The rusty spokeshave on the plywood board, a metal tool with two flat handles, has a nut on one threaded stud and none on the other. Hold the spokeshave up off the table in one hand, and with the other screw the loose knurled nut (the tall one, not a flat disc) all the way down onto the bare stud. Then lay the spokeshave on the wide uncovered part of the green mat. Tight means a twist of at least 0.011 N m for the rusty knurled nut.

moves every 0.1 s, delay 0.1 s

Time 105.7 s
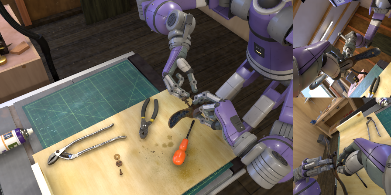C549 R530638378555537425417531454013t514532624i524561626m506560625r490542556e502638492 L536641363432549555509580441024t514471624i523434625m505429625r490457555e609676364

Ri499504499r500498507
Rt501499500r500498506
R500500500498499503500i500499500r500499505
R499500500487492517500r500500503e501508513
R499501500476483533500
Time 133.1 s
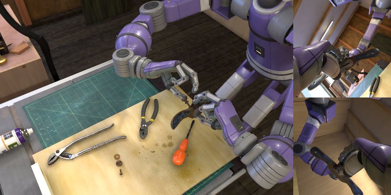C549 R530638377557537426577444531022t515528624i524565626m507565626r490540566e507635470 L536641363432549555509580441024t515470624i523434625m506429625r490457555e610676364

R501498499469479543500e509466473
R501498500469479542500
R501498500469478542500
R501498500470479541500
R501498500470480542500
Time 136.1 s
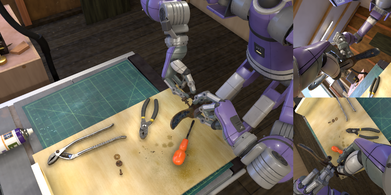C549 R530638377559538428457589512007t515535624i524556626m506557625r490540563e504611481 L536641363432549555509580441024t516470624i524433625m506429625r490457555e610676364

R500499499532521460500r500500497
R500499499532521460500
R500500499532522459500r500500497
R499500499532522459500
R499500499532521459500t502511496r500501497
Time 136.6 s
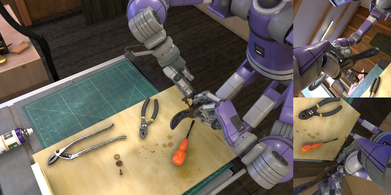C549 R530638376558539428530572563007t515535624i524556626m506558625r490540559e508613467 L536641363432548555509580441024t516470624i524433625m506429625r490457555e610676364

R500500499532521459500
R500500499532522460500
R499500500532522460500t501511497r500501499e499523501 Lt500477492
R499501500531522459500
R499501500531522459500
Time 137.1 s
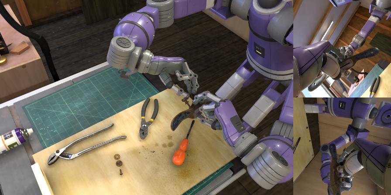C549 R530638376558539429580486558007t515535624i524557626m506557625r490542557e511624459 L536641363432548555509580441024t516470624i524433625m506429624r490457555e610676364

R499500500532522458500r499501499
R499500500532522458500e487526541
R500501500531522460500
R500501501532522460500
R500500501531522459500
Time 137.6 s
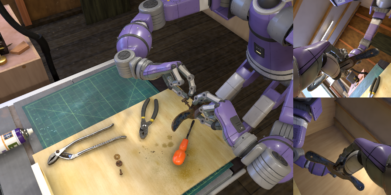C549 R530638376559539429551414495007t515535624i524556626m506557625r489543556e505638477 L536641363432549555509580441024t516470624i524433625m505429624r490457555e610676364

R500501501532523459500
R500501501532523459500
R500500501531522460500
R500500500531522460500t500512496
R500501500532522460500
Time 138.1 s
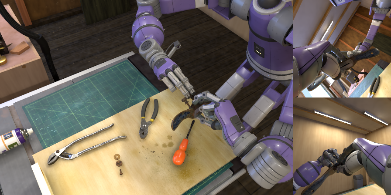C549 R530638376559538429470428437007t515534624i524556625m506557625r489543556e502641497 L536641363432549555509580441024t515470624i524433625m506429624r490457555e610676364

R500501501532521460500
R500501501533522460500
R500500500533522460500
R500500500530520463500e497475481
R500500500519512478500
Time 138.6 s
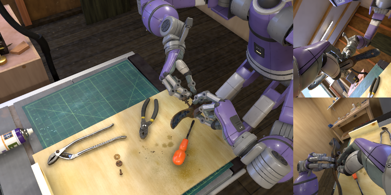C549 R530638376559537429420514442007t514534624i524555625m506557625r489543556e501635497 L536641363432549555509580441024t515470624i524434625m506429625r490457555e610676364

R500500500
R500500501501501500500
hold
R500500500
Rt501509497i499495498m500496498
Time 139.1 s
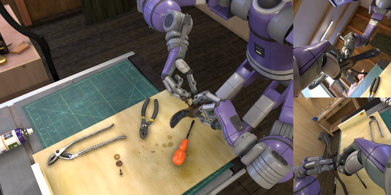C549 R530638376558538428419531450007t514534624i524556625m506557625r489543556e501630493 L536641363432549555509580441024t515470624i524434625m506429625r490457555e610676364

Rt500503499i500498499m500499499
Rt500499500i500501500m500501500
Rt500499500i500501500m500501500
Rt500498500i499502500m500502500
Rt500498500i500502500m500502500
Rt500495500i500507500m500506500r500499502
Rt501497500i500507500r500499505
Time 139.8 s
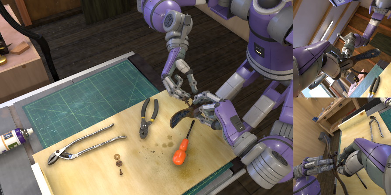C549 R530638377558538428419531450013t514531624i524558625m506560625r489543556e501630493 L536641363432549555509580441024t514470624i524434625m506429625r490457555e610676364

Rt501499500r501497506
Ri500502500r501498506
R500500500498499502500r500499505 Lt502477491m499516493
R499500500487492516500r500500504
R499500501475484532500 L500499500499501500500
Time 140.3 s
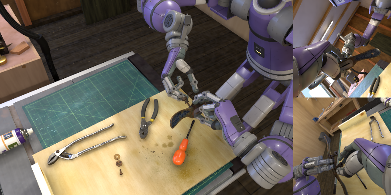C549 R530638376558538428419529450021t515529624i524565625m506565625r490540564e501631493 L536641363432549555509580441024t514470624i524434625m506429625r490457555e610676364

R500501501469480540500e504527520
R500501501467479542500
R500501500467480541500
R500502500467479541500 L500500500500501499500
R500502500468479541500 L500499500499501499500
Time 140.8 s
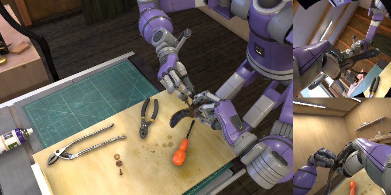C549 R530638376557538427449446433021t515529624i524565625m506565625r490540566e502642501 L536641363433549555509579440024t515470623i524433625m505429625r490457555e609675363

R500501500468479542500
R501501500469480541500
R501500500468480542500 L500499500500501500500
R500500500469480542500
R500499499469479543500 L499499500499501500500
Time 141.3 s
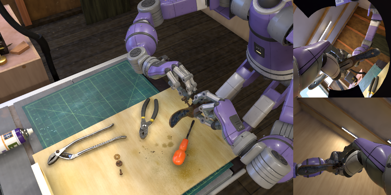C549 R530638377556536425537409483021t515529624i524565625m506565625r490540566e504643484 L536641363434551556508579439024t515470623i524433625m505429625r490457555e609674363

R500499499469479543500
R501499499469480542500
R501498499469480542500
R501498500469480543500 L500499500499501500500
R501499500469481544500
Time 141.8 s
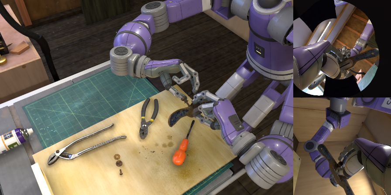C549 R530638376556535425582460542021t515529624i524565625m506565625r490540566e508634467 L536641363435551556508578438024t515470623i524433625m505429625r490457555e608674363

R501499500469481544500
R501499500471481543500
R501498500470481544500 L500499499499501500500
R501499501470481543500e493478520
R500500501470482543500 Lt503477492i499508498
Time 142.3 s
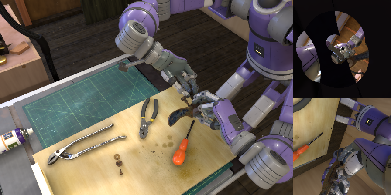C549 R530638376555535424554555564021t515529624i524565625m506565625r490540566e508620466 L536641363436552556507577437024t515470623i524433625m505429625r490457555e608673362

R500500501470482543500
R501500501470482543500
R500500501470481544500 L500499500499501500500
R500500501470482543500
R500501501471483542500 L499499500
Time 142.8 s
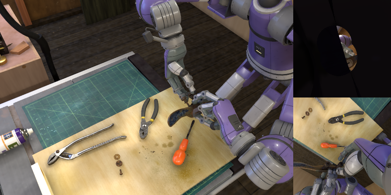C549 R530638377554534423464592515021t515529624i524565625m506565625r490540566e502615483 L536641363436553556507576436024t515470623i524433625m505429625r490457555e608672362

R500501501470483543500e495509529
R500501501470482544500 L500499500499501500500
R501501501473484540500
R501500501482490525500
R500500500494497508500 L500500500
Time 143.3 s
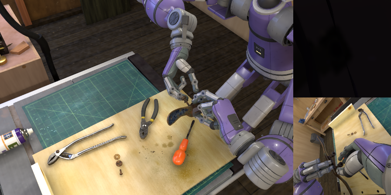C549 R531638377554533422417536458021t515529624i524565625m506565625r490540566e500623495 L535641363437553556506576435024t515470623i524433625m505429625r490457555e607672361

R499501499
hold
hold
hold
R500500500499499500500t500504500i500495500m500495500
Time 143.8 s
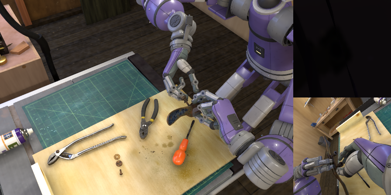C549 R530638377553533422416532456021t515529624i524565625m506565625r490540566e500624495 L535641363437553556506576435024t515470623i524433625m505429625r490457555e607672361

R500500499
Rt500504500i500495500m500495500
R500500500502501496500t500504500i500495500m500495500
R500500500512507481500i500495500m500495500
R499500500523514465500t500499500i500494500m500499500e502477484
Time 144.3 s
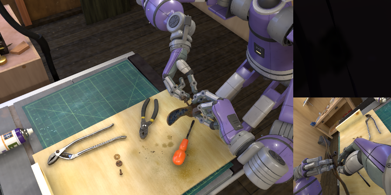C549 R530639377554532422418538458010t515533624i524558626m506558626r490540566e500624495 L535641363437553556506576435024t515470623i524433625m505429625r490457555e607672361

R500500499529517458500t500504499i499498499m500499499
R501499499531518456500t501510497i499498498m500497498r500500498
R501499500531518455500t502515495i499497498m500494497r500500497
R500499500530518455500i499495498r500500497
R500499500530517456500t502512496i498494498r500500497 Lt501478492i499509497m501516493
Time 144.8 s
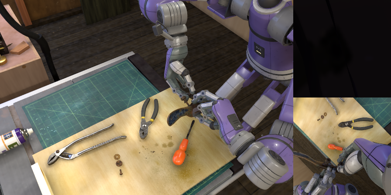C549 R530638377554532422469594516008t515535624i524558625m507558625r490540564e502615483 L535641363437553556506576435024t515470623i524433625m505429625r490457555e607671361

R500499499530518456500i498493498m499493497r500500497
R499500499529518457500t501511497r500500497e507507475
R499500499529518456500r500501497
R499500500530518455500
R499500499529518456500r500501498
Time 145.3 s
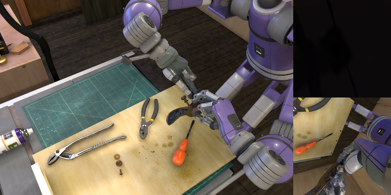C549 R530638376554532422559552562007t516536624i524558626m506557625r490541559e507621467 L535640363437553556506576435024t515470623i524433625m506429625r490457555e607671361

R499501499530518456500
R499500500529518456500m500494497r500501498
R499500500528518457500
R498501500529518456500e495528518
R499501500529518455500
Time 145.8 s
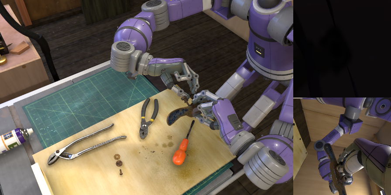C549 R530638376554532422583467544007t516536624i524558626m506557625r490542556e507632467 L535641363437553556506576435024t515470623i524433625m506429625r490457555e607671361

R499501500529518455500t499511497r500501499
R499501501530519455500
R500500501530519456500
R500500501530519455500
R500501500529519455500
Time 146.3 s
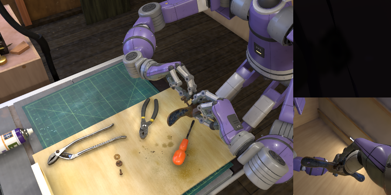C549 R530638376555533423531407483007t516535625i524558626m506556625r490543555e505646485 L535641363437553556506576435024t515470623i524433625m506429625r490457555e607671361

R500501500529518456500t499512495m500496498
R500500500528518457500
R500500500529518457500
R500501501530518457500
R500501501530518457500
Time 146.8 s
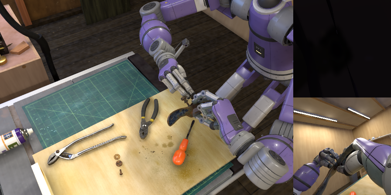C549 R530638376555531423448440439008t515534624i524556625m507556625r490543555e506653500 L535641363437553556506576435024t515470623i524433625m506429625r490457555e607671361

R500501500531519456500
R500500500530518457500e497492474
R500500500528517460500
R500500500518511475500
hold
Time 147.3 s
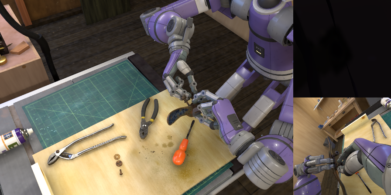C549 R531638377555531422417528453007t514534624i524556625m507557625r490543555e506654491 L535641363437553556506576435024t515470623i524433625m506429625r490457555e607672361

R499500501502501499500
R499500501501500501500
hold
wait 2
Rt502512497
Rt501506498i499497499m500497499
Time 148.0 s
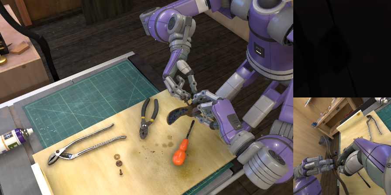C549 R531639377554532422417532455008t514534624i524556625m507557625r490543555e506652488 L535641363437553556506576435024t515470623i524433625m506429625r490457555e607672361

Rt500500499i500500501m500499500
R500500500t500499500i500501500m500501500
Rt500499500i500502500m500502500
Rt500499500i500502499m500503500
Rt500498500i500503500m500503500
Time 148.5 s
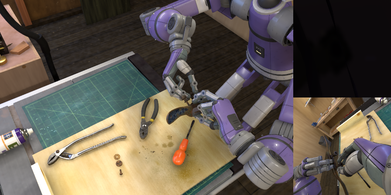C549 R530639377554532422417532455013t514531624i524559626m507559625r490543555e506652488 L535641363437553556506576435024t515470623i524434625m506429625r490457555e607672361

Rt501496500i500506500m500505500r500498504
Rr500499505
Rt501499500r500499505
Rr500499506
R500500500493496510500r500499505
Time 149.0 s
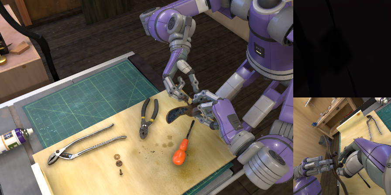C549 R530639377554532422417532455021t515528624i524564626m507564625r490542561e506652488 L535641363437553556506576435024t514470623i524434625m507429625r490457555e607671361

R499500500482489527500r500499504e504513521
R499501500474484539500
R500501501470482544500e504510526
R500501500469482545500
R499500500469482544500
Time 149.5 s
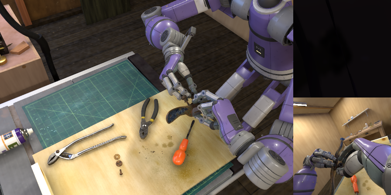C549 R530639376554533423432463437021t515529624i524564626m507564625r490540566e508657498 L535641363437553556506576435024t514470623i524434625m507429625r490457555e607671361

R499500500469482544500m500501500 Lt503477492i499508498
R500499500470482545500e492479486
R500500500471481545500
R500501500471481544500
R500500499471481544500
